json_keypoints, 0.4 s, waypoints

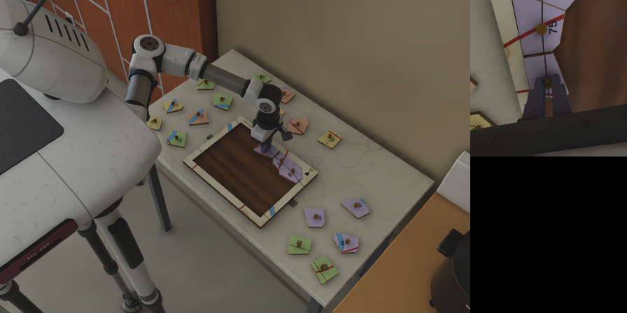R 686 -60 37, 0 -1 -100, -99 -14 0, 11. Base. Camera -13 -636 1223, 41 42 -81, 71 -71 -1
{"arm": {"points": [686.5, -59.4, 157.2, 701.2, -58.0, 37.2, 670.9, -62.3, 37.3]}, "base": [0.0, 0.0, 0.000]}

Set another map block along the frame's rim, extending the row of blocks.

{"arm": {"points": [687.4, -61.9, 151.3, 697.7, -60.5, 31.3, 677.9, -63.1, 31.2]}, "base": [-0.4, 0.4, 0.000]}
